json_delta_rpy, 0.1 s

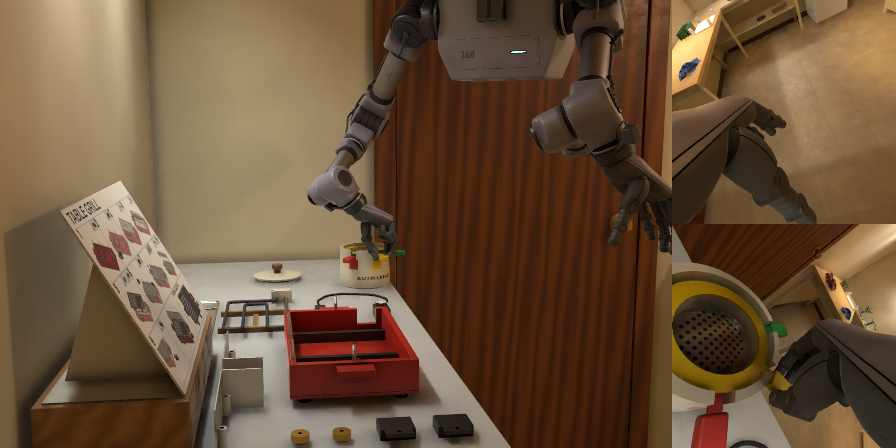R 100 -288 954, 12 24 -96, -86 51 2, 16, tips 15 31 124, 22 61 126, 5 62 125, -12 43 56, -28 40 51. L 562 423 1120, 24 2 -97, 72 -67 17, 96, tips 15 12 123, 26 -105 124, 5 -106 125, -16 -106 122, -40 -102 103. Base. Camera 1795 610 1334, -84 -52 -15, -52 85 -1

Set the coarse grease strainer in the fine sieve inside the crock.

{"right": {"grip": 0.01, "thumb": {"thumb_x": -1.0, "thumb_y": -8.0, "thumb_z": 6.0}, "index": {"index_x": 0.0, "index_y": 5.9, "index_z": 4.0}, "middle": {"middle_x": 0.0, "middle_y": 3.2, "middle_z": 2.3}}}
